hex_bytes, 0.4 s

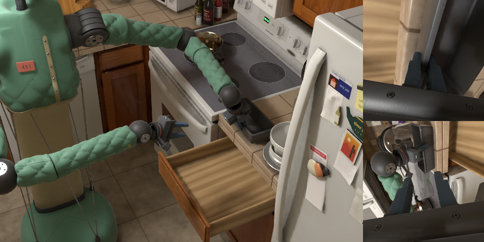R 10 1262 1449, 77 38 51, -28 92 -26, 35. L 273 1401 1634, 34 93 16, 84 -37 40, 10. Camera 2368, 0 64 77, 100 0 0

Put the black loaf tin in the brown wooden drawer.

8008007FD800801800AE589E76D7CE7ED6E9A7EFFF
